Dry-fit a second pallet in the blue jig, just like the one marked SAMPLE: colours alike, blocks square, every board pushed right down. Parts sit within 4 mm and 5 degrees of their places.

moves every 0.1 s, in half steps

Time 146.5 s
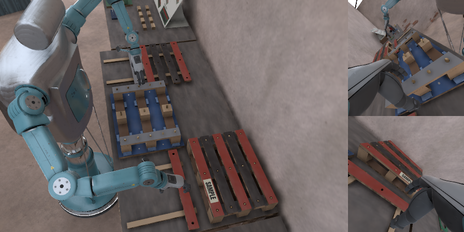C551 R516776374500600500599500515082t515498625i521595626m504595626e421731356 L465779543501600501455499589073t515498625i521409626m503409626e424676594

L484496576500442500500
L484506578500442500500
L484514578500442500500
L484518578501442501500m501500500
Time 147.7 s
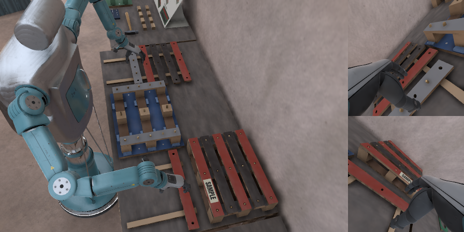C551 R516776374500600500599500515082t515498625i521595626m504595626e421731355 L455792591500600500401500484075t515498625i521409626m504409625e399681604

L492538536501474499500
L496524517501488499500
hold
hold
L500500500
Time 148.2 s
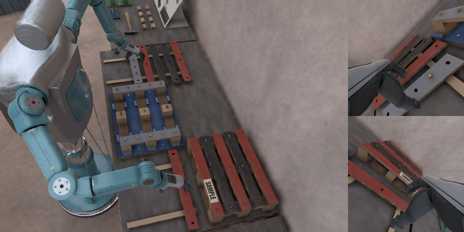C551 R516776374500600500599500515082t515498625i521595626m504595626e421731356 L454797594500600500403500476075t515498625i521409626m504409625e398686605

L500506500t500498500i500501500m500503500
L500534500t500492500i500507500m500508500
L500558500501500501500t500489500i500511500m500512500
L501550501t500489500i500511500m500512500
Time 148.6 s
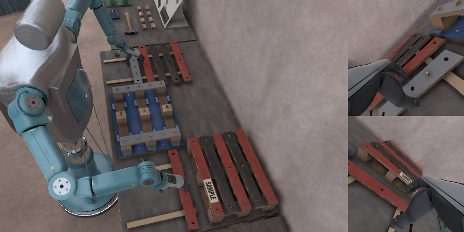C551 R516776374500600500599500515082t515498625i521595626m504595626e421731356 L454803594500600500403500476061t515492625i521415626m504416626e397693606

L501526501t500490500i500511500m500511500
Lt500490500i500505500m500505500
Lt500503500i500506500m499500500
Lt501493499i500506499m500504499
